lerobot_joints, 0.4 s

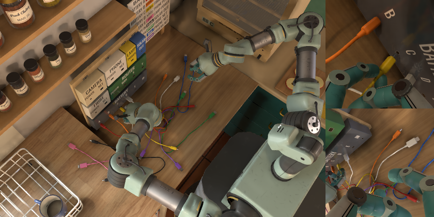R joints 122 61 -125 127 -128 53 38, 521 -238 190, 58 28 -76, -69 -33 -64, 32, tips 0 28 102, 19 11 146, -19 11 147. L joints 91 15 -113 91 -153 72 72, 650 38 50, 63 -3 -77, 77 -4 64, 15, tips 0 -28 101, 8 -4 145, -8 -3 146. Torso joints 384. Base. Camera 148 435 1333, 27 -36 -89, -77 -64 2
{"right_j1.pos": 121.6, "right_j2.pos": 60.6, "right_j3.pos": -125.4, "right_j4.pos": 127.0, "right_j5.pos": -127.8, "right_j6.pos": 52.9, "right_j7.pos": 37.8, "right_grip.pos": 22, "right_thumb_x.pos": 0.0, "right_thumb_y.pos": 28.3, "right_thumb_z.pos": 102.4, "right_index_x.pos": 18.8, "right_index_y.pos": 11.0, "right_index_z.pos": 146.2, "right_middle_x.pos": -18.6, "right_middle_y.pos": 10.6, "right_middle_z.pos": 146.6, "left_j1.pos": 91.3, "left_j2.pos": 15.3, "left_j3.pos": -113.5, "left_j4.pos": 90.7, "left_j5.pos": -152.8, "left_j6.pos": 71.8, "left_j7.pos": 72.2, "left_grip.pos": 11, "left_thumb_x.pos": 0.0, "left_thumb_y.pos": -28.2, "left_thumb_z.pos": 100.8, "left_index_x.pos": 8.4, "left_index_y.pos": -4.4, "left_index_z.pos": 145.2, "left_middle_x.pos": -8.3, "left_middle_y.pos": -2.9, "left_middle_z.pos": 145.5, "t1.pos": 383.7, "forward.pos": 0.0, "left.pos": 0.0, "turn_left.pos": 0.0}

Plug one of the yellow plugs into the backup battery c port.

{"right_j1.pos": 121.6, "right_j2.pos": 60.6, "right_j3.pos": -125.4, "right_j4.pos": 127.0, "right_j5.pos": -127.8, "right_j6.pos": 52.9, "right_j7.pos": 37.8, "right_grip.pos": 22, "right_thumb_x.pos": 0.0, "right_thumb_y.pos": 28.2, "right_thumb_z.pos": 102.5, "right_index_x.pos": 19.2, "right_index_y.pos": 10.4, "right_index_z.pos": 146.0, "right_middle_x.pos": -18.2, "right_middle_y.pos": 10.0, "right_middle_z.pos": 146.5, "left_j1.pos": 90.5, "left_j2.pos": 15.5, "left_j3.pos": -113.6, "left_j4.pos": 90.1, "left_j5.pos": -154.7, "left_j6.pos": 70.1, "left_j7.pos": 72.2, "left_grip.pos": 0, "left_thumb_x.pos": 0.0, "left_thumb_y.pos": -28.1, "left_thumb_z.pos": 100.8, "left_index_x.pos": -2.2, "left_index_y.pos": -2.5, "left_index_z.pos": 140.0, "left_middle_x.pos": 2.5, "left_middle_y.pos": -1.8, "left_middle_z.pos": 140.2, "t1.pos": 383.7, "forward.pos": 0.0, "left.pos": 0.0, "turn_left.pos": 0.0}
